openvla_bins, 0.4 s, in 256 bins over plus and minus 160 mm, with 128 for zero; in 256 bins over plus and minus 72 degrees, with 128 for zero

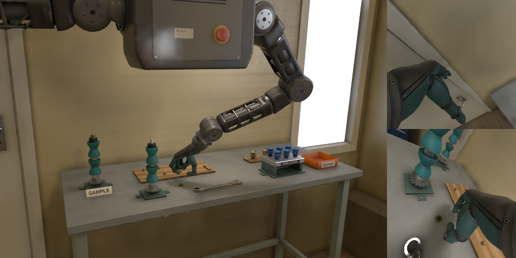R -39 184 1278, 0 97 24, -93 -9 35, 16, tips 17 25 106, 17 69 107, 6 43 72, -10 41 64. L -610 -364 1118, -1 97 23, 41 22 -89, 96, tips 15 12 123, 21 -106 124, 4 -106 125, -13 -107 122. Base. Camera 509, 1 -97 -23

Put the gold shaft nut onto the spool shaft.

120 152 121 128 108 123 39 129 129 128 128 127 128 128 127 128 128 128 128 128 128 128 128 128 128 255 128 128 128 128 128 128 128 128 128 128 128 128 128 128 128
